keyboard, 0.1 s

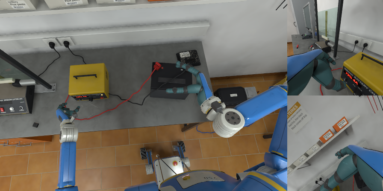R 107 542 247, -92 18 34, 37 12 92, 96, tips 15 -12 123, 21 106 124, 4 106 125. L -412 936 248, 19 69 69, 96 0 -27, 42, tips 15 -8 124, 15 -87 126, 6 -44 74. Base. Camera 1116, 0 95 31, 100 0 0

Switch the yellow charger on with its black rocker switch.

L> d1 r11 s3 x1
